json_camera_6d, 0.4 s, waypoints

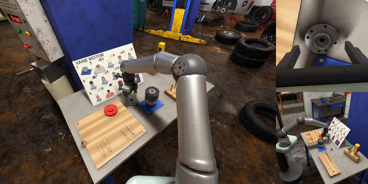R -40 32 823, 8 73 67, 43 -64 64, 98. Base. Head 2 45. Camera 645, 0 -71 -71
{"arm": {"position": [-0.040, 0.032, 0.823], "rotation": [-0.898, -0.238, 0.370, 0.432, -0.636, 0.639], "gripper": 0.098}, "base": [0.000, 0.000, 0.000], "head": [0.038, 0.788]}

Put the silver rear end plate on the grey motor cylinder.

{"arm": {"position": [-0.040, 0.054, 0.846], "rotation": [-0.894, -0.253, 0.370, 0.442, -0.635, 0.633], "gripper": 0.098}, "base": [0.000, 0.000, 0.000], "head": [0.035, 0.789]}
